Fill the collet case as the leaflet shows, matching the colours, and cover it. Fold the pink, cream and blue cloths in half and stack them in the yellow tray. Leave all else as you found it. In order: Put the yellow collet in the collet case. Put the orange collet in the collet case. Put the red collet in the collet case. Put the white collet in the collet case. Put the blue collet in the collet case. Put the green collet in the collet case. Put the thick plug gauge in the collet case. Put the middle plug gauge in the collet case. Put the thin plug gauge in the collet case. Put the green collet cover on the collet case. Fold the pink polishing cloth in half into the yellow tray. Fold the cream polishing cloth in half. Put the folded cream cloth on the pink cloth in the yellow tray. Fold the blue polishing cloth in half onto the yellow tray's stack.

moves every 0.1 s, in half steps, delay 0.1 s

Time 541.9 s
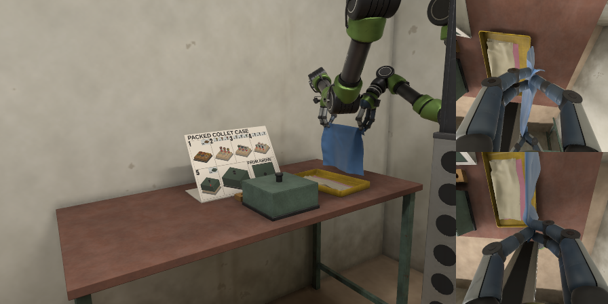C511 R646551613481598509582511557000t500494642i512506644m488506644e706535548 L620551653500600500584500555000t500507642i512491645m488492645e606517559

hold
hold
hold
hold
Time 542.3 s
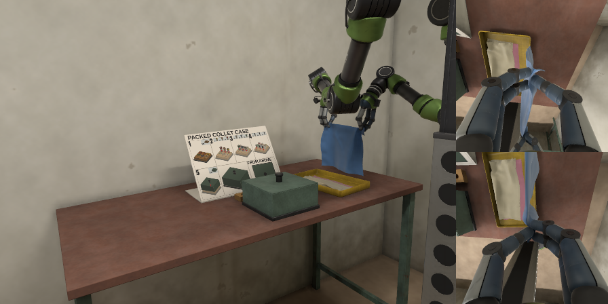C511 R646551613481598509582511557000t500494642i512506644m488506644e706535548 L620551653499600500584500554000t500507642i512491645m488492645e606517559

hold
hold
hold
hold
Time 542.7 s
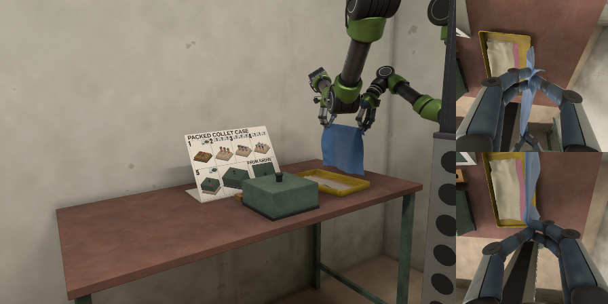C511 R646551613481598509582511557000t500494642i512506644m488506644e706535548 L620551653499600500584500554000t500507642i512491645m488492645e606517559

hold
hold
hold
hold
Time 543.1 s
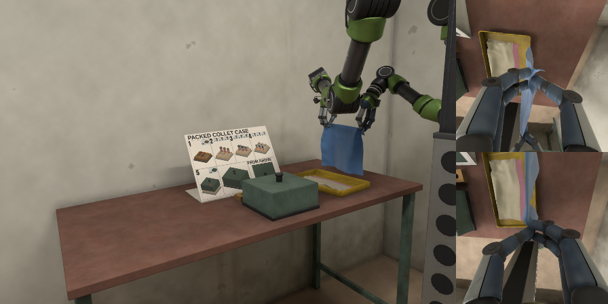C511 R646551613481598509582511557000t500494642i512506644m488506644e706535548 L620551653499600500584500554000t500507642i512491645m488492645e606517559

hold
hold
hold
hold
